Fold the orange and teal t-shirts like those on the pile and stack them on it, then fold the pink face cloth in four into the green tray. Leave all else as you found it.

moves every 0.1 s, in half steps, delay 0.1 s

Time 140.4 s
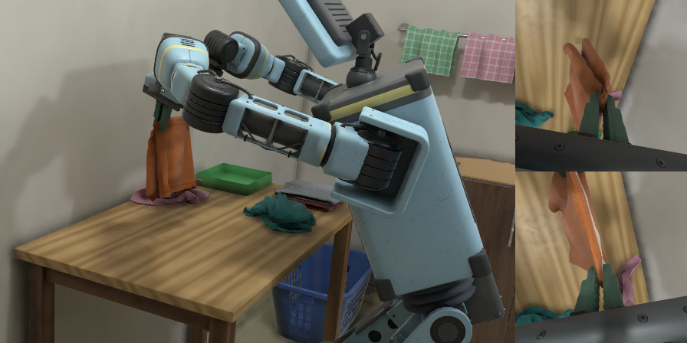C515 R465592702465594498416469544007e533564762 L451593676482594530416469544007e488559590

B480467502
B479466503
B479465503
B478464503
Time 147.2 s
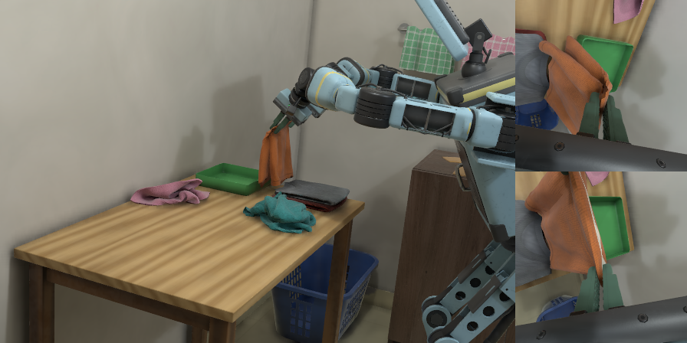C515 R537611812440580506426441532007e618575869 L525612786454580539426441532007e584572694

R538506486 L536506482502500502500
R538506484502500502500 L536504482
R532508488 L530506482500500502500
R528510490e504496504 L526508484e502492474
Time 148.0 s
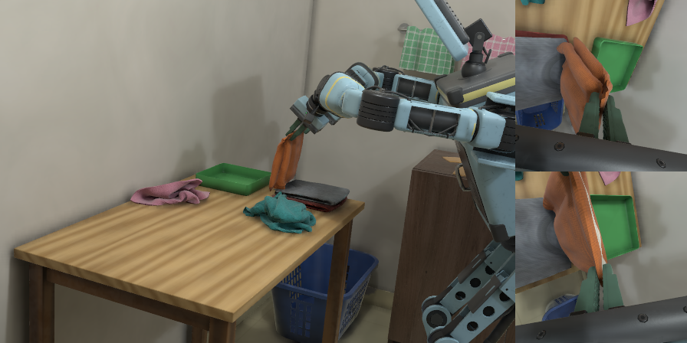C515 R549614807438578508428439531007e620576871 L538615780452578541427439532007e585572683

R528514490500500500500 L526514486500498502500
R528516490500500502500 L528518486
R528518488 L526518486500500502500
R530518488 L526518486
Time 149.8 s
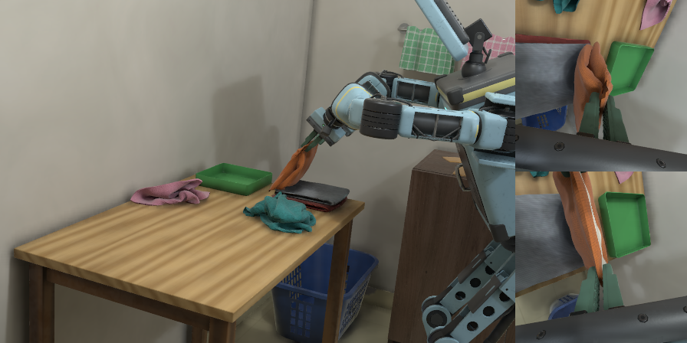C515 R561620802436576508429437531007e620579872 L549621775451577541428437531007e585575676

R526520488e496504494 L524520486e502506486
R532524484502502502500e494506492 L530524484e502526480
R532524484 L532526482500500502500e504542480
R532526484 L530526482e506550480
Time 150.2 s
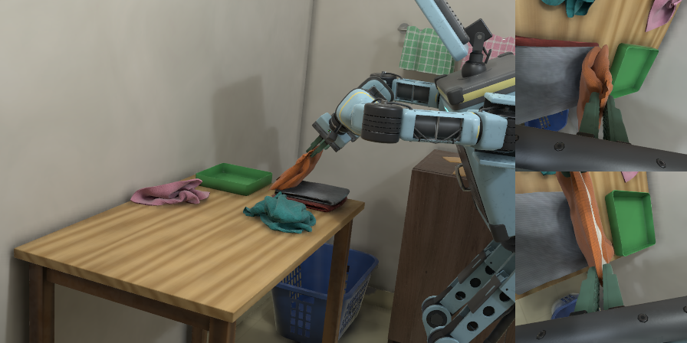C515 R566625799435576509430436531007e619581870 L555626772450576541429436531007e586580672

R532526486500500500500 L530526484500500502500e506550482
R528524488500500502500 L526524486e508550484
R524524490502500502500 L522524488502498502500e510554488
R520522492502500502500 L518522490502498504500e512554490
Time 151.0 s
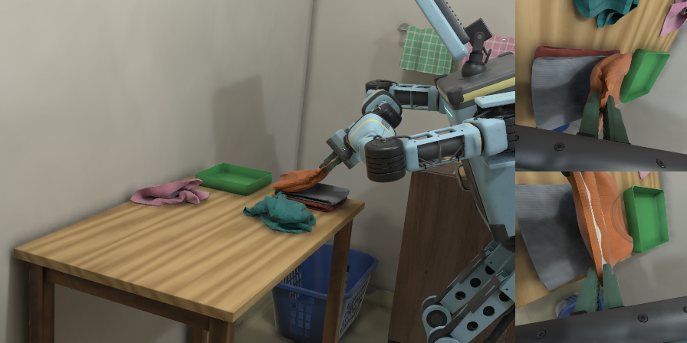C515 R577635795433574510431434530007e617588866 L565636767448574542431434530007e591602667

R520524492500500502500 L518524490e518550492
R518524494 L516524492502500502500e516538490
R518526494502500502500 L514524492502500504500e514526490
R516526494502500504500 L514524492e518532492
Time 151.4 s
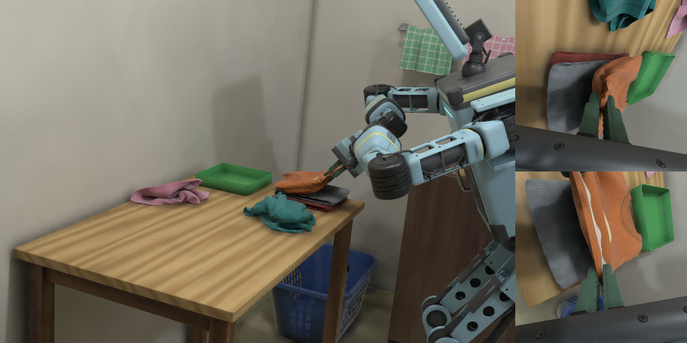C515 R581641793432573510432433530007e616592865 L569641766446573543432432530007e594611665

R516526494502500504500 L514528492e522542494
R516528494 L514528492502498504500
R514526494502500502500 L514524492
R510516498 L508514494500500502500
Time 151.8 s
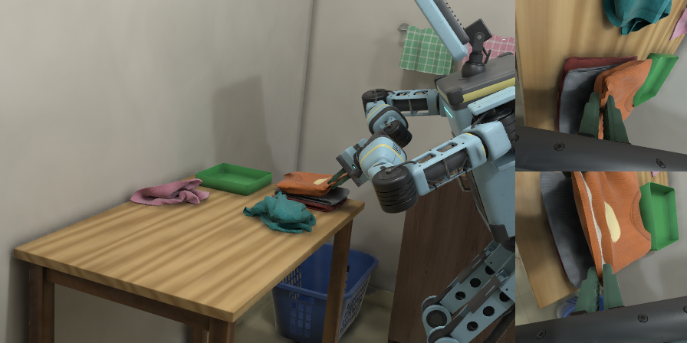C515 R584646791430571511434431529007e615597862 L572647764444571543434431528007e598618664

L502506498
R500500502
hold
hold
hold
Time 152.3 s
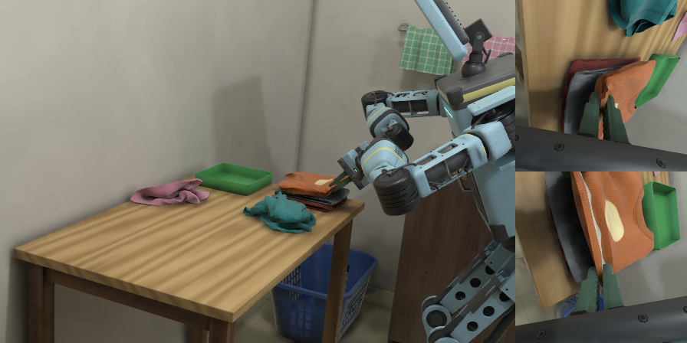C515 R584647791430571511434431529007e615597862 L572648764445571543434431529007e599618663

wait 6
R500504502 L500504500500500502500
R502510500502502502500 L500508500e512518498
R502512500 L500512498502500502500e516524498
R502512500502500502505 L500510498502500502505e514522498
L500506498500500502500e508514500
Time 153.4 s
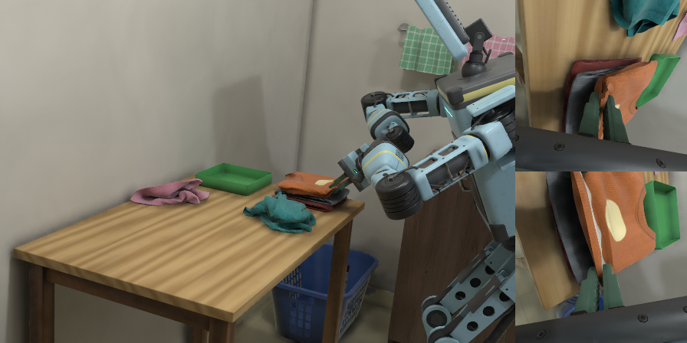C515 R584649791430570512435430529008e615599861 L572650764444570544435430528008e601623663

R500502502500500500512 L500500500500500502512e504504502
R500498500
R502498498 L502498500
R512492494498500498500 L512492496498500496500
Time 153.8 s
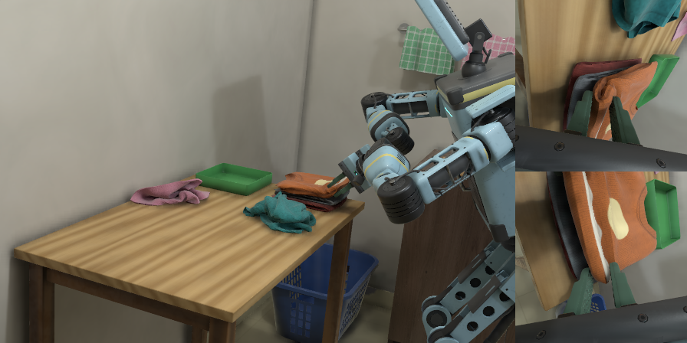C515 R584649791429570512435429528024e615599861 L572650764443570544435429528024e602623663

R520484492498500494504 L520482492498500494504
R524480492498500492500 L524478490498500494500
R524480490496500494500 L522480488496500492500
R524480490496500494500 L522480488496500492500
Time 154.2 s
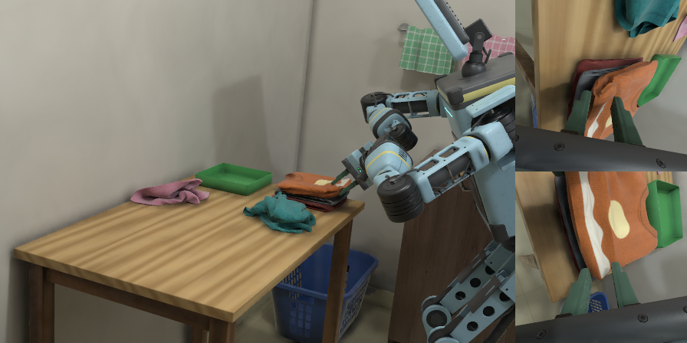C515 R589646790432573511432433530028e614598860 L577646762446573543433432530028e601622662

R522478492496500492504e494486496 L520480490496500492504
R510470498494504484500 L506474492492502486500
R498464502492506476503 L492464494488504478503e470456512
R494462506490506474500 L484460494486504474500
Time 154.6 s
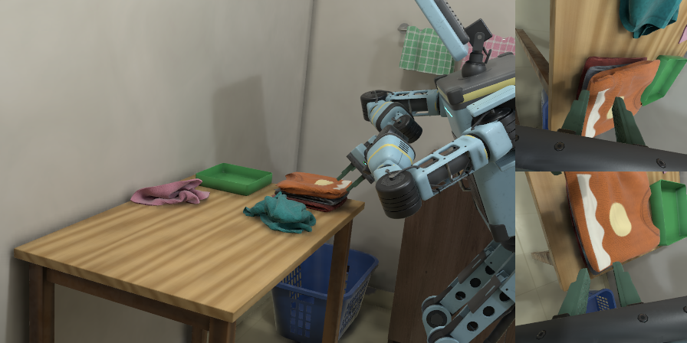C515 R592640789440579509427441533035e614594861 L579641759453579539427440534035e597616664

R496460506488506474500 L482458494486504474500
R496458504488508474500 L484458494486504474500
R496458502490506472505 L486458494486504474505
R494460504490506472500 L484458494486506474500
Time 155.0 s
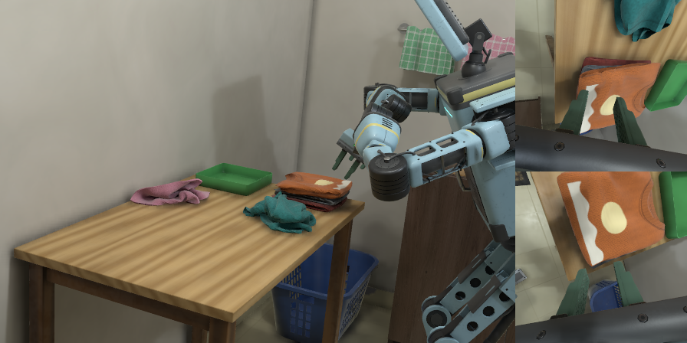C515 R592631789457590504419459541040e615588865 L576632758471590531419459541040e592607668

R496462504490506476500 L486460494486506476500
R498476502492504486500 L492476498492502486500
L498492500498500496500
R500500500
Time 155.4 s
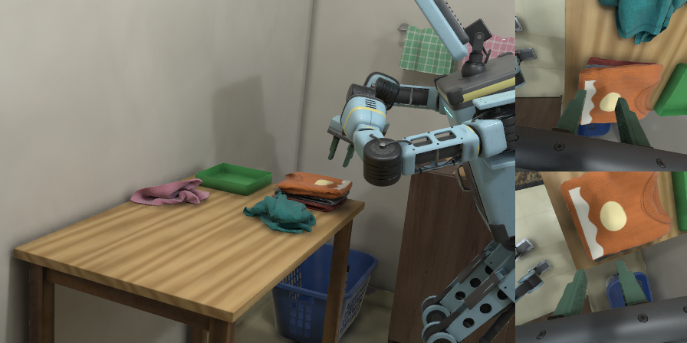C515 R591625790471596499415474546040e616586866 L573625757484596524415474546040e589602672

hold
hold
B501502499
B503506497
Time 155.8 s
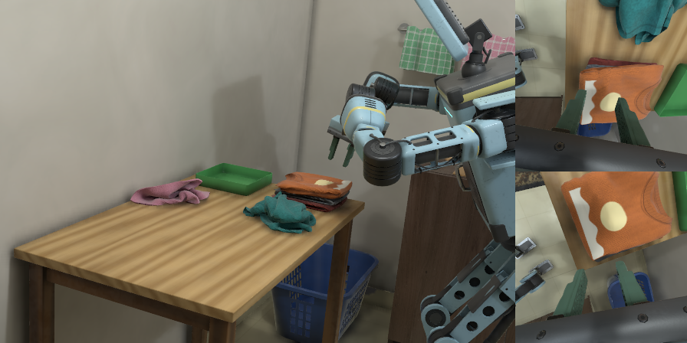C515 R591625790470596500415474546040e616586866 L573625757484596524415474546040e589602672

B505510495
B508514493
B510517491
B512521489
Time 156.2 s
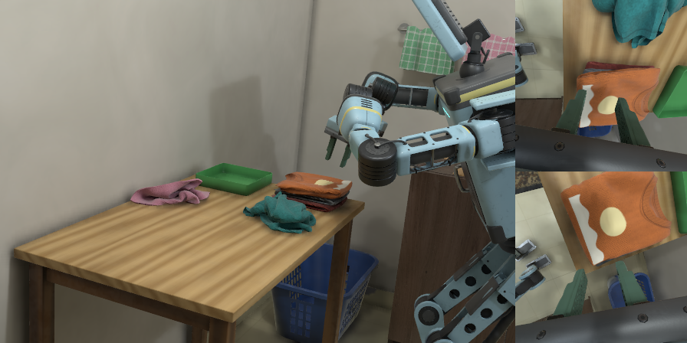C515 R588625787470596500416474548040e615586863 L569625754484596525416474548040e584602669

B513524487
B515527486
B517530485
B518532483
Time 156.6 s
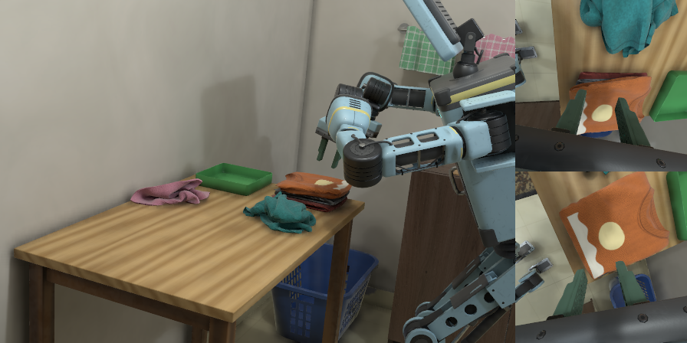C515 R582625780470595501418474551040e611586855 L562625749485596525418474551040e572602663

B519534482
B520536482
B521537481
B521537480
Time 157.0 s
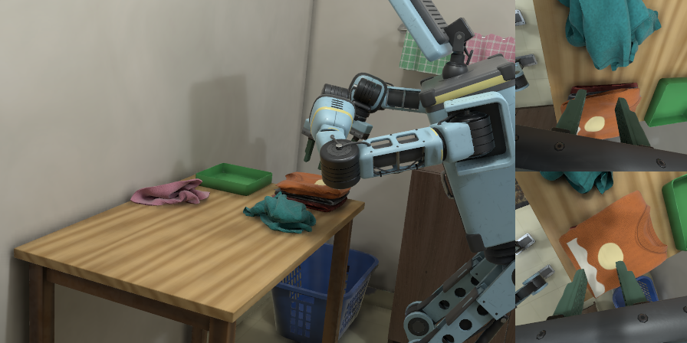C515 R573625772471596503421474556040e607586845 L551625742487596526421474556040e557602655

B521538480
B521538480
B521537481
B520536481
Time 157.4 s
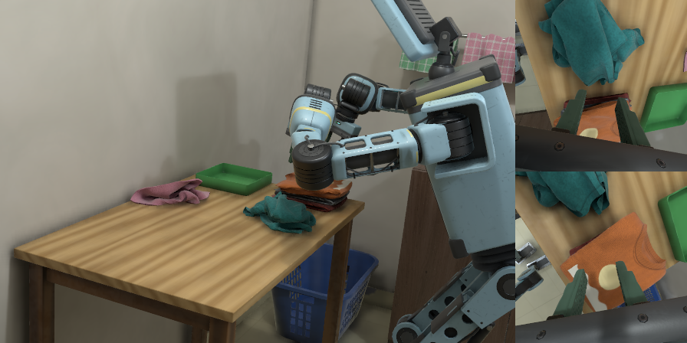C515 R563625764471596505425474560040e601586835 L539625735489596527425474561040e540602648

B520535482
B519534483
B517531484
B516529485
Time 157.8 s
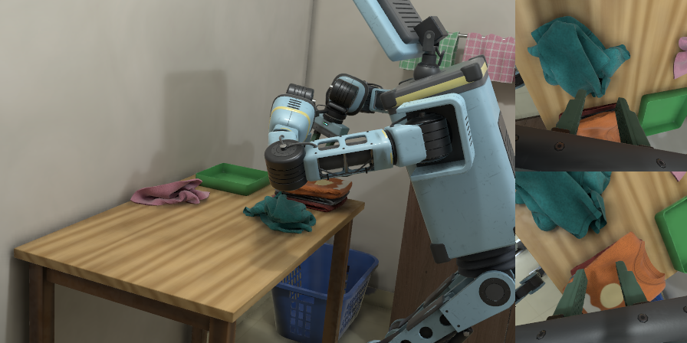C515 R553625757471596506428474564040e596586826 L528626729490596528428474564040e525602643

B514526486
B513523488
B511519490
B509515492
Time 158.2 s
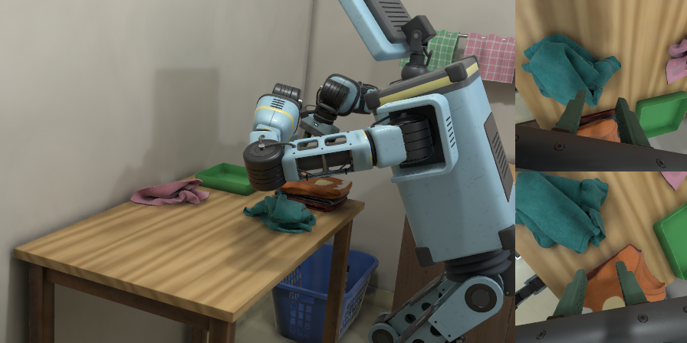C515 R546625753471596508430474567040e591586820 L520625726491596528431474567040e514602640

R502500502 B506512494
B504508496
B502504498
hold
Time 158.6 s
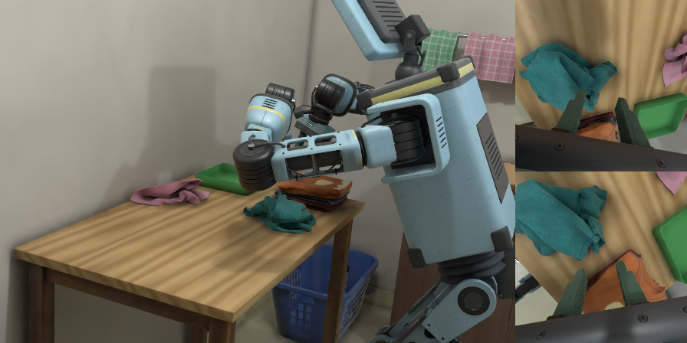C515 R544625751472596508431474568040e590586818 L518625725491596528431474568040e510602639

hold
hold
hold
R502500502 L500502502
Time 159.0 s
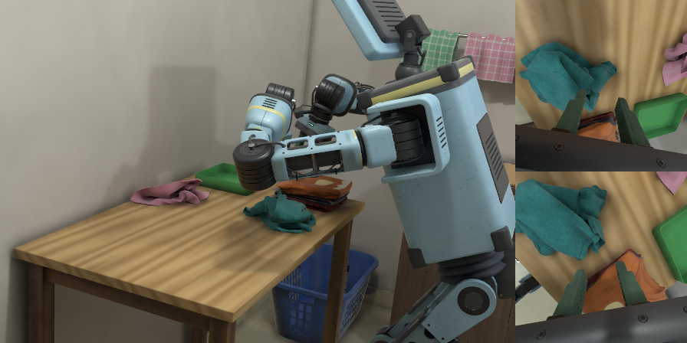C515 R544625752472596508431474568040e590586818 L518625725491596528431474568040e510602639

R516502516498502494500 L506506514492496498500
R532504532496504488503 L514512526484494494500
R538506542496506486500 L518514532482492492500e502480558
R538506542496506486500 L518514532482492492503e500468552
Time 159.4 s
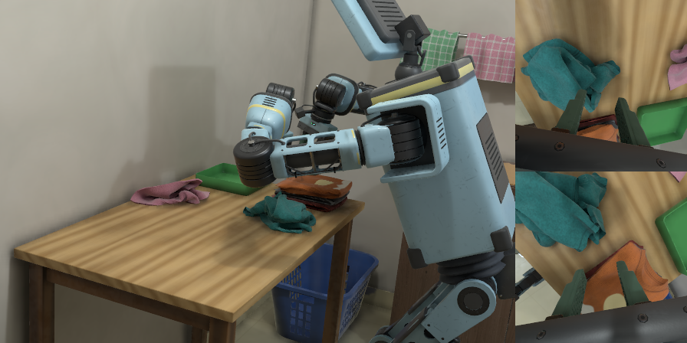C515 R550625757478597507432480570043e596586822 L520628729494598519428483567040e510600647

R538504538496506486500 L518512530482492494500e504472554
R540504538496506486500 L518514530482492494500e506474554
R540504540496506488500 L518514532482492492500e508468554
R538506540496506488500 L516516532484492492500e510470550
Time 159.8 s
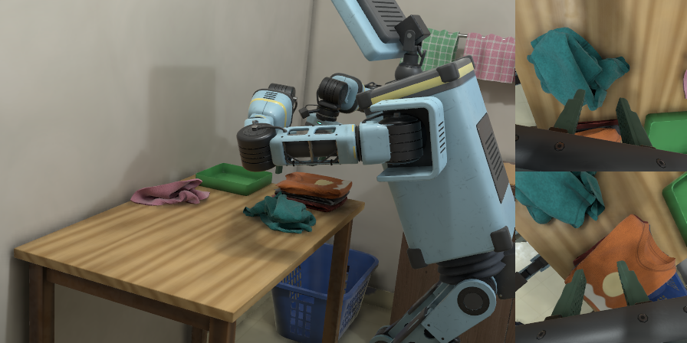C515 R558626766488599504433489574043e607586828 L524631736498600504423496564043e511594659

R534506538498504488500 L516524530490494496500e512488540
R534508538498500490500 L516536528
R532508536498500492500 L516542528500496500500
R534508536496500494500 L516542530
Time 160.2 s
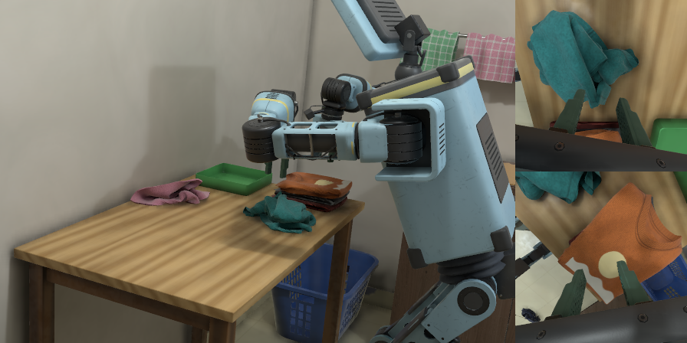C515 R566628774496600502434496575043e618586831 L527638742500600500421500561043e514594667

R534508536496500494500 L516542530500496500500
R530506534498500494500 L516540528
R518504520 L510524518
R506502506500500498500
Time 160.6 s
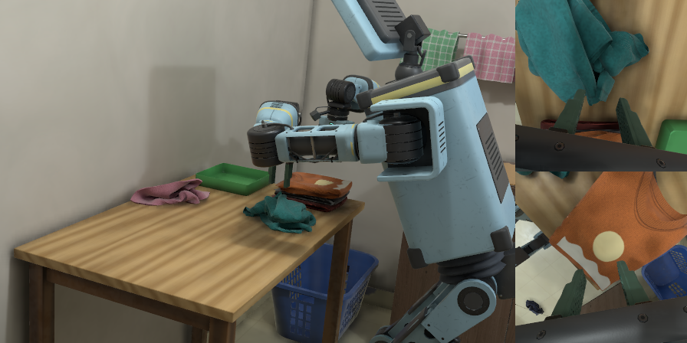C515 R572629781500600500434500575043e628586834 L531646748500600499420501560043e517598672

hold
hold
L500508500
L500518498
